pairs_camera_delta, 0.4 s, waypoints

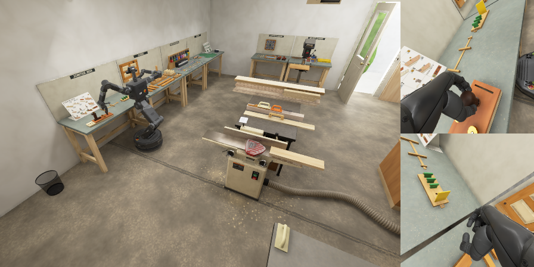R -1117 -946 3352, 1 81 59, -100 4 -4, 6, tips 18 32 106, 18 62 108, 6 43 74, -10 40 66, -22 39 59. L -1404 -329 2730, 1 81 59, 36 55 -75, 32, tips 18 -22 124, 24 -68 125, 6 -71 125, -10 -42 56, -22 -42 51. Base. Camera 2289, -1 -80 -59

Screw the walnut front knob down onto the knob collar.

R: position x=-1 y=+0 z=+0 rotation rx=-0.1 ry=+0.0 rz=-0.1 grip=-1 thumb thumb_x=+0 thumb_y=-1 thumb_z=+0 index index_x=+0 index_y=+0 index_z=+0 middle middle_x=+0 middle_y=+0 middle_z=+0 ring ring_x=+0 ring_y=+0 ring_z=+0 little little_x=+0 little_y=+0 little_z=+0 | L: position x=-1 y=+0 z=+0 rotation rx=+0.9 ry=+43.4 rz=+32.1 grip=-15 thumb thumb_x=-2 thumb_y=-32 thumb_z=-11 index index_x=-2 index_y=+15 index_z=-4 middle middle_x=+0 middle_y=+16 middle_z=-6 ring ring_x=+0 ring_y=+0 ring_z=+0 little little_x=+0 little_y=+0 little_z=+0 | base forward=+0 left=+0 turn_left=+0.0
